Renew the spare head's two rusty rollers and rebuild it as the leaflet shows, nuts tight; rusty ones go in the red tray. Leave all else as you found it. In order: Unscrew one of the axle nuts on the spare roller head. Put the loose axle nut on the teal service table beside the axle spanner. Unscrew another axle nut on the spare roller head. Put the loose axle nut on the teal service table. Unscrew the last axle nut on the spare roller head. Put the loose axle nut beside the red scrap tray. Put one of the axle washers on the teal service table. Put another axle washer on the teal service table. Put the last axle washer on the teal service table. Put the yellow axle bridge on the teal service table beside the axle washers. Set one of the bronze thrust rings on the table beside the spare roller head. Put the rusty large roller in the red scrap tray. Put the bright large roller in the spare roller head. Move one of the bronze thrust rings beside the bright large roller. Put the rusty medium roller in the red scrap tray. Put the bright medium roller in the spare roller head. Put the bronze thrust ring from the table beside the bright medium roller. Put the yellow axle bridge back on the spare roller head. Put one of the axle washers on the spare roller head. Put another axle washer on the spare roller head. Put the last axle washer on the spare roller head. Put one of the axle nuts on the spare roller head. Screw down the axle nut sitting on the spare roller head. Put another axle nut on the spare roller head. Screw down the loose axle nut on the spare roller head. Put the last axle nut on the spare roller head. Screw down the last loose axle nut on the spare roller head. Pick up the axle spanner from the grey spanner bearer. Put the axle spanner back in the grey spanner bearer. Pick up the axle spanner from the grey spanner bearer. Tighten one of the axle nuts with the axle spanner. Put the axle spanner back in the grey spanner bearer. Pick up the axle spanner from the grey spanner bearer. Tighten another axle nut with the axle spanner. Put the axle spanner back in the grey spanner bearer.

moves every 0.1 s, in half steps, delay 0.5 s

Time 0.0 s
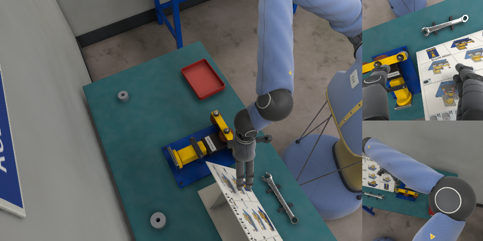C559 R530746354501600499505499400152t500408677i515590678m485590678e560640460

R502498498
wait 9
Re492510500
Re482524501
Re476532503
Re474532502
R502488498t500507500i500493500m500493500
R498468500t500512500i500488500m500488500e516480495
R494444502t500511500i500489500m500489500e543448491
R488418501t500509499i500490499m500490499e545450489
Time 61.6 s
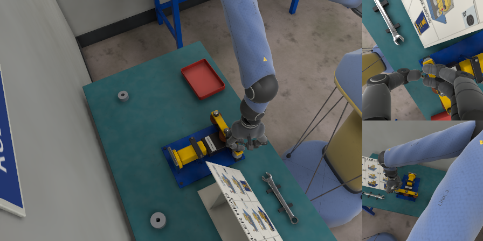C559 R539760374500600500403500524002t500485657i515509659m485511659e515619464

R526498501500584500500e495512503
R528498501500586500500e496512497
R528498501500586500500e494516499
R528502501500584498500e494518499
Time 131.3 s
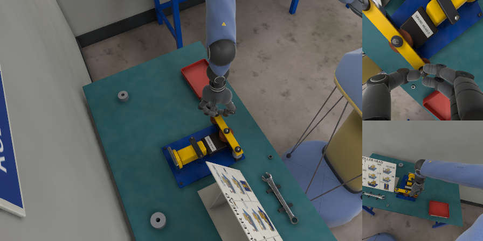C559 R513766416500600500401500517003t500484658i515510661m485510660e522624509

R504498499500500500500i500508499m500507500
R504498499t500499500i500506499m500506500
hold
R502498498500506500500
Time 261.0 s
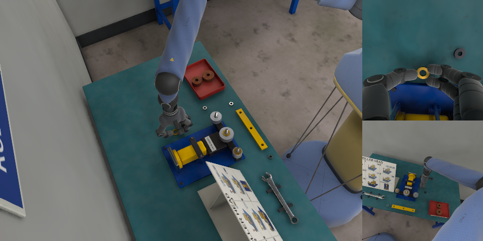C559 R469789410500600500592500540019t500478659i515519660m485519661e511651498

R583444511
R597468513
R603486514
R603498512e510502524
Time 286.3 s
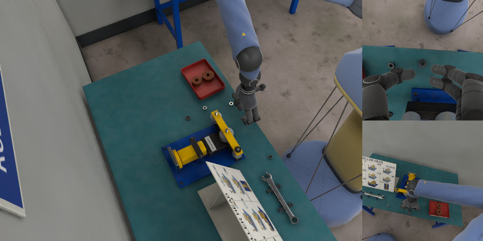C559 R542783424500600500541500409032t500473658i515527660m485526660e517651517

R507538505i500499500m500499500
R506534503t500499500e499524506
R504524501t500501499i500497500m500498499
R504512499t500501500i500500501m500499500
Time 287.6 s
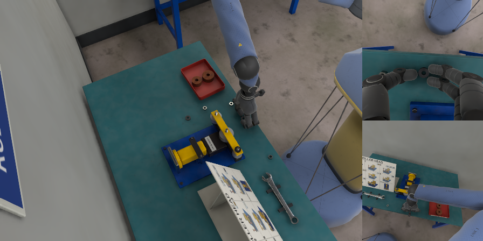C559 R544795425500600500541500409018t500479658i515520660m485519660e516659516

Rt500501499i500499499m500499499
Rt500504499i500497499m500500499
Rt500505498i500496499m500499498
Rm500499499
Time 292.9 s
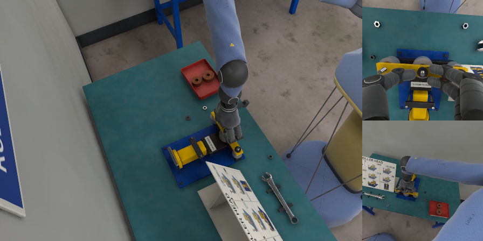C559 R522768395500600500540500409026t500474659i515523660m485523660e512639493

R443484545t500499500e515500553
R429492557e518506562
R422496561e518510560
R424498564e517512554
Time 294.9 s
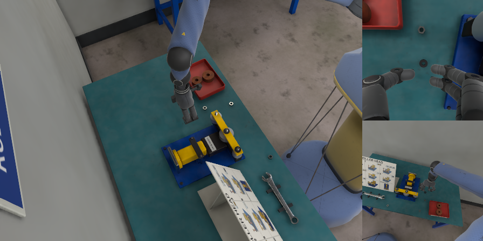C559 R480783429500600500540500409032t500472659i515526660m485526660e518648518

R508532501t500501500i500498500m500498500
R504522499t500501501i500498501e496514497
R502510498t500501500i500499500m500499500e498504498
Rt500503499i500498499m500498499
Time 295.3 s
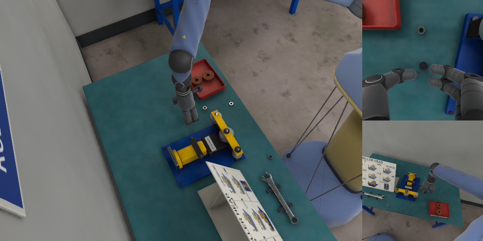C559 R481789430500600500540500409027t500475658i515524660m485524660e518652518

Rt500500499i500499500m500500501
Rt500502499i500498499m500498500
Rt500504501i500496501m500496501
Rt500504501i500496500m500495500
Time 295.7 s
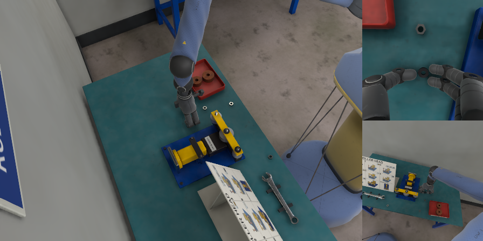C559 R482795430500600500540500409024t500476659i515522660m485522660e517654517

Rt500504501i500496501m500495500
Rt500503500i500495500m500495500
Rt500503500i500495500m500495500
Rt500499500i500499500m500499500
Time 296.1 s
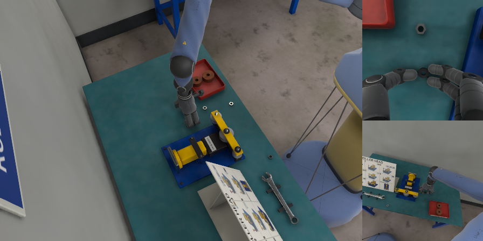C559 R482795430500600500540500409020t500478658i515520659m485520660e517654517

Rt500501498i500499498m500499498
Rt500503497i500498497m500498497
Ri500497498m500497498
Rt500504498
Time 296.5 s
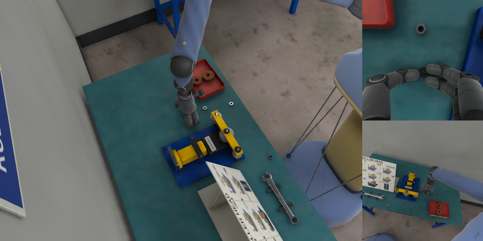C559 R482795430500600500540500409012t500481659i515516661m485516661e517654517

hold
Ri500496499
hold
hold
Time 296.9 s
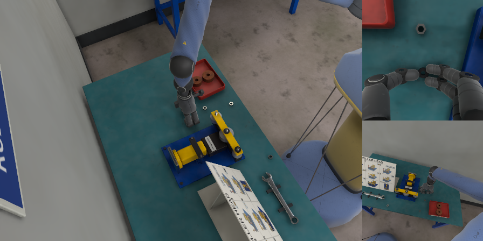C559 R482795430500600500540500409013t500481658i515516660m485516659e517654517

R502486498
R502472498
R506458499
R511446498
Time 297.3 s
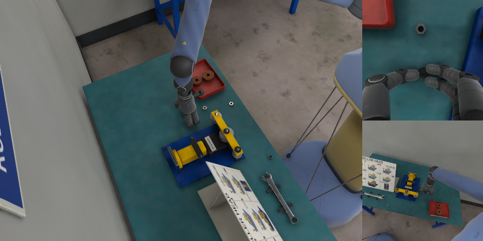C559 R482795430500600500540500409012t500481658i515516660m485516660e517654517

R515424495e512464514
R517406493500496500500e514456513
R522400490500480500500e516450511
R526408490502460500500e515452507
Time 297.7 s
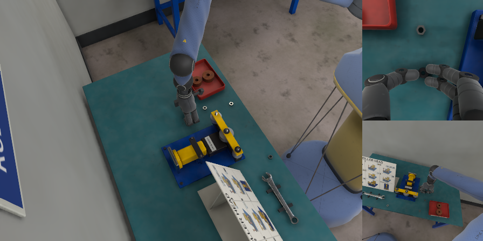C559 R482790430500600500540500409012t500481658i515516660m485516660e518652518

R530432491502434498500e512458502
R530458489502414498500e507468497
R528476489500406498500e505476495
R528482489500406498500e505478497
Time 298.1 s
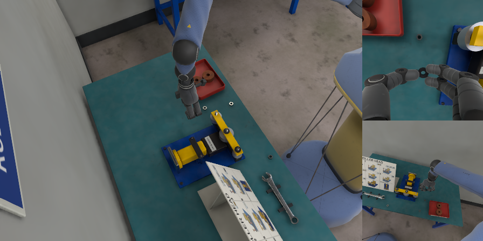C559 R486772429499600499546500411012t500481658i515516660m485516660e521642522

R528486491500406500500e503482492
R530490491502406500500e501484492
R530494489500406500500e501488492
R528496489500406498500e499490492
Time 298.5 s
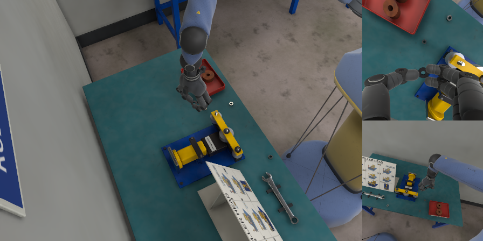C559 R492761426500600500588500453012t500481658i515516660m485516660e524634522

R526496490500408500500e500488490
R526496490500408500500e501486492
R528496491500406500500e498508502
R528498489500406500500e494524509
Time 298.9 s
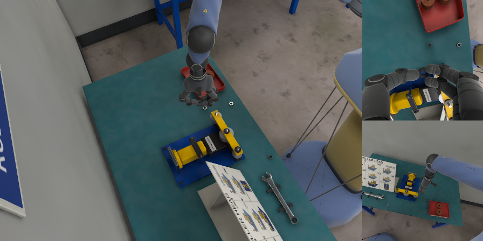C559 R498759424500600500597500524012t500481658i515516660m485516660e524629520

R528498491500406500500e497512504
R528498491500406500500e500494498
R533496487500406500500e496510501
R537500486500412500500e493526507
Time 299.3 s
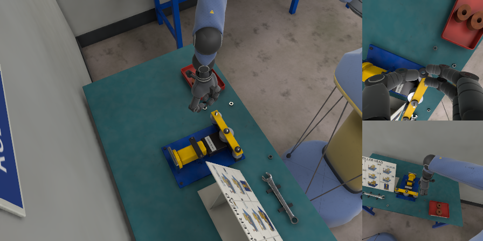C559 R503759422500600500557500582012t500481658i515516660m485516660e524627518

R539506487500440500500e492522499
R539508489500472498500
R526504492500490500500
R511500496
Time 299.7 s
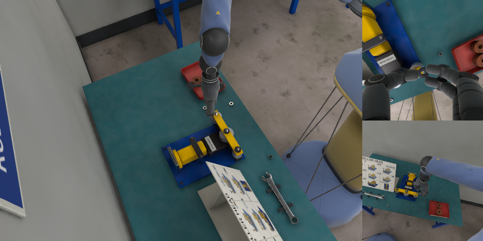C559 R509759420500600500488500599012t500481658i515516660m485516660e524628517

hold
hold
R490502490
R481508482
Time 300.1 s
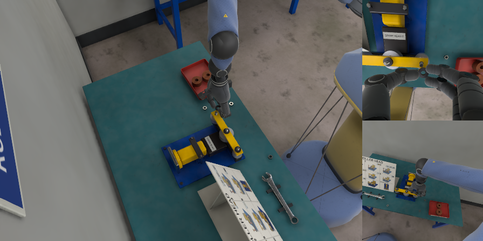C559 R516761418500600500460500592012t500481658i515516660m485516660e522630516

R486510487
R497508495t500504499i500496497
R502508498
R504510499
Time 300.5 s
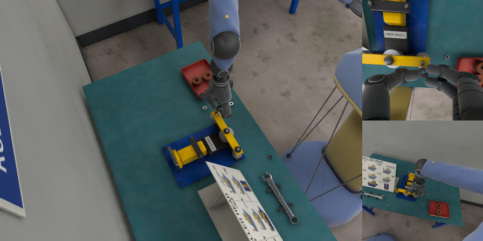C559 R515762417500600500460500592012t500481658i515516660m485516660e522631515

R502518498
R502522498
R502514498
hold
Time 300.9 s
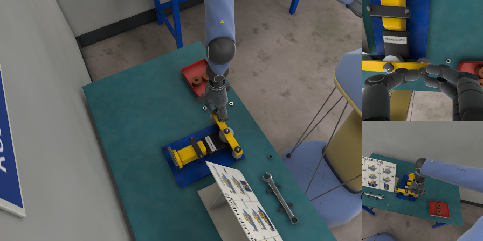C559 R513764416500600500460500592012t500481659i515516660m485516660e520632513

hold
Rt500502499i500497499
Rt500501500i500499500m500499500
R502496498t500499500i500501500m500501500
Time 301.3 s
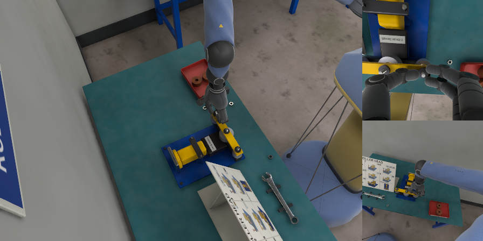C559 R513768416500600500460500592012t500482658i515516660m485516660e519635512

Rt500498500i500502500m500502500
Rt500496500i500504500m500504500
Rt500494500i500506500m500507500
hold
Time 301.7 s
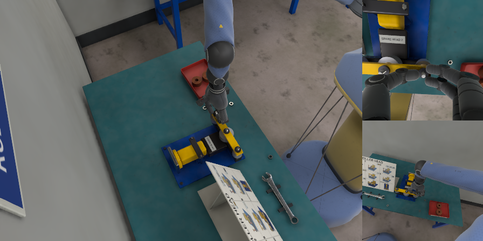C559 R513768416500600500460500592012t500482658i515516660m485516660e519635513

Ri500504500
hold
R502488498t500496500i500504500m500503500
R502480498m500503500
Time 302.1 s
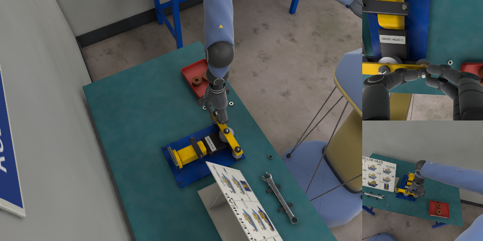C559 R513768416500600500460500592019t500478658i515520660m485520660e519635512

R504474501e507486505
R502472502e508484510
R494474513500516500500e512494524
R487482530500538500500e515506539
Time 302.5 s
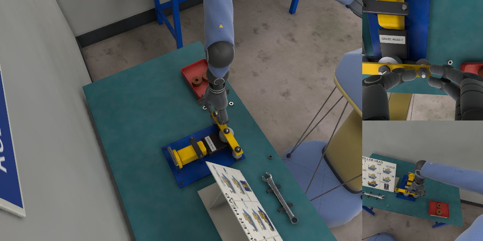C559 R513767416500600500460500592027t500475658i515524660m485524660e519635513

R486492534500562500500e515514543
R487496528500584500500e510518534
R488498524500594500500e509518528
R490498523500594500500e509518528
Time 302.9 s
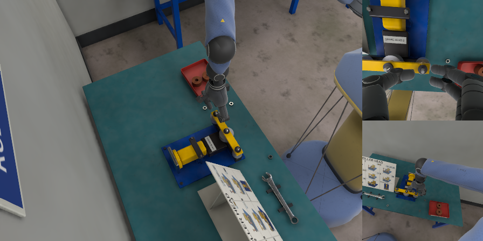C559 R512762417500600500465500594032t500472658i515526660m485526660e521631515

R490498523500594500500e509520528
R490498525502596500500e509520530
R489500527502596500500e509522528
R490504525500594500500e509522528
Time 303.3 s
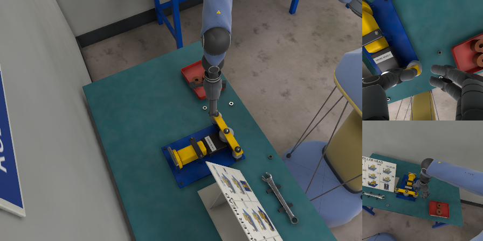C559 R508761424500600499523501597032t500472658i515526660m485526660e524634523

R490514525500594500500e508524526
R489528529500592500500e506534523
R489556527500568500500e501540516
R490578521500536500500
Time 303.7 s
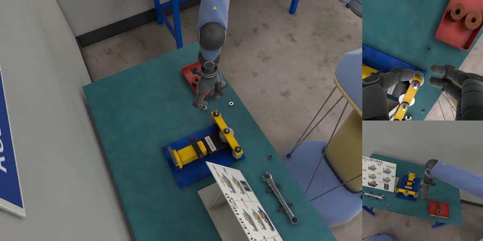C559 R505762430500600500582500557032t500472658i515526660m485526660e526638529

R496576513500514500500
R496556510
R501528504500500502500
R504506501
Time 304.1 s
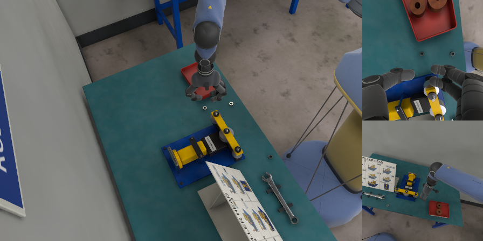C559 R502769436500600500600500496032t500472658i515526660m485526660e527644533

hold
hold
R502514502500466500500t500502500
R501532506500434500500t500505499i500498499m500497499
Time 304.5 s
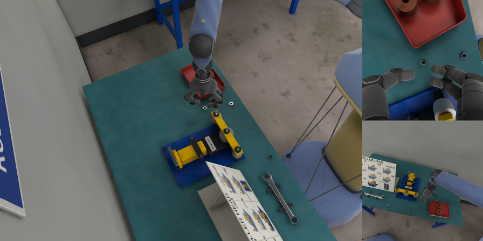C559 R501783439501600500599499489032t500472658i515526660m485526660e526651534

R499538506500432502500t500505500i500497500m500496499e500534510
R499536506500446502500t500503499i500498499m500497499e500540510
R503534505500470500500t500506498i500495498m500495498
R504526499t500500501i500498501m500497501
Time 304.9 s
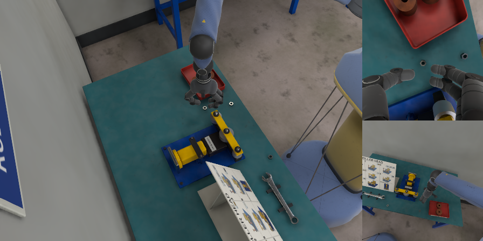C559 R501784439500600500600500500032t500472658i515526660m485526660e526652534

R502514498500500502500t500502501i500496501m500496501
Rt500501502i500497502m500497502
Rt500503500i500496500m500495500
Rt500503500i500495500m500495500
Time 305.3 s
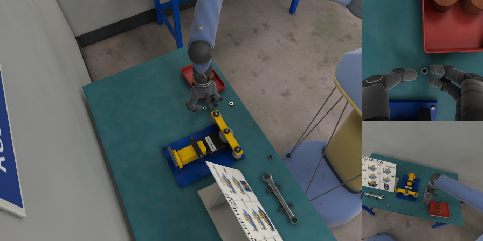C559 R501793441501600500592500539024t500477657i515524659m485523659e525658534

Rt500504500i500495500m500495500
Ri500495500m500495500
Rt500503500i500495500m500495500
Rt500503500i500495500m500495500
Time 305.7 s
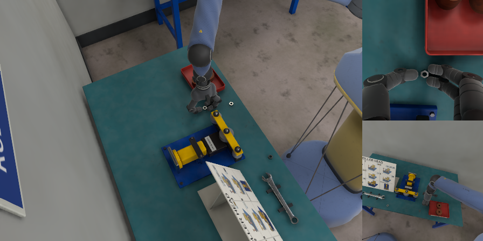C559 R501795441500600500592500539017t500480658i515520660m485518660e525660534

Rt500504500i500495500m500495500
Rt500499500i500495500m500495500
Rt500501499i500498499m500498499
Rt500506496i500495496m500495496
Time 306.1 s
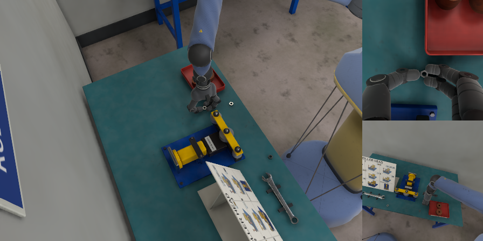C559 R501795441500600500592500539008t500483659i515514660m485512660e525660534

Rt500512494i500493495m500493495
Rt500512493i500491495m500492495
Rt500512494i500490495m500490495
Rm500490494
hold
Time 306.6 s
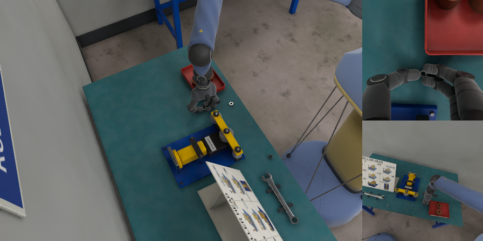C559 R501795441500600500592500539004t500483659i515511661m485509661e525660534

Ri500490494
R504496499
R504486499
R502474498
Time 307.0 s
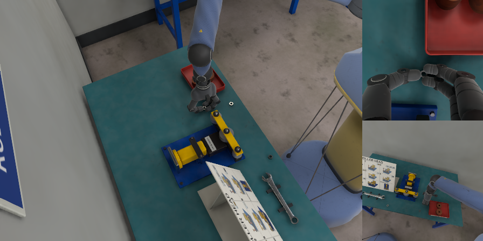C559 R501795441500600500592500539003t500485658i515511660m485509661e525659534

R503458496
R505444495
R508424491e509464506
R508406489500498500500e511452504
R509400483500484500500
